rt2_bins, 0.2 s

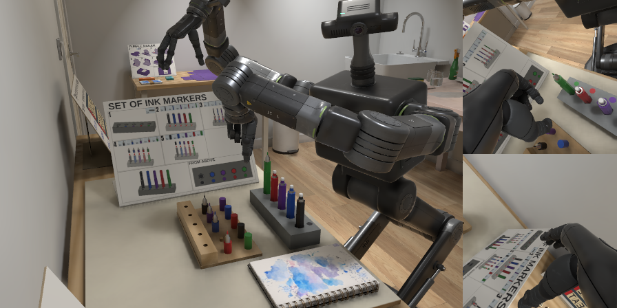R 449 -339 373, 0 0 -100, 100 0 0, 96, tips 15 -12 123, 21 106 124, 4 106 125, -13 107 122, -28 104 102. L 449 -38 183, 0 0 -100, 72 70 0, 15, tips 15 -26 124, 15 -68 125, 6 -43 74, -10 -40 66, -22 -39 60. Base. Camera 1026 709 536, -54 -77 -35, -81 58 -2

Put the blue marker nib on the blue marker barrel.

0 128 128 128 128 128 128 0 128 128 128 128 128 128 128 128 128 128 128 128 128 128 128 144 131 119 128 129 157 215 128 128 128 128 128 128 128 128 128 128 128 128 128 128 128 128 128 128
